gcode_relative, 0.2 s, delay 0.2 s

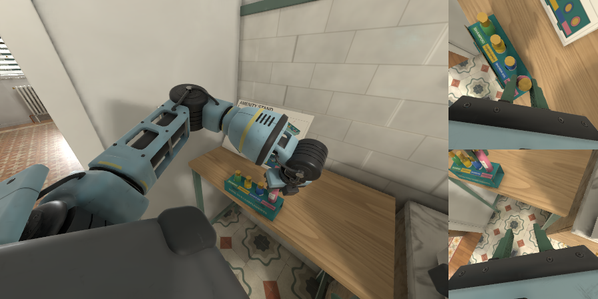R 388 7 130, 41 42 -81, 70 -71 -1, 42. L 519 267 103, 22 39 -89, 86 -50 0, 27. Base. Head 55 32. Camera 171 73 481, 49 69 -53, 82 -58 0

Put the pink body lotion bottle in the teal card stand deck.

T2 G91 G1 X0.0 Y0.0 Z-14.6 A0.0 B0.0 C0.0 S21.0
